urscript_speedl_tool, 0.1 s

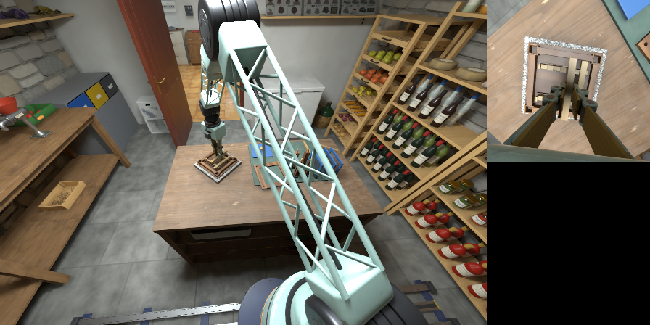R -166 748 777, 3 100 -1, 77 -2 -64, 15. Base. Head -5 47. Camera 1707, 0 73 69, 100 0 0

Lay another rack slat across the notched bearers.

speedl(in_tool([-0.003, -0.001, 0.025, 0.00, 0.00, 0.00]), a=5)
rq_move(255)
set_base([0.000, 0.000, 0.00])
set_head([0.00, 0.00])
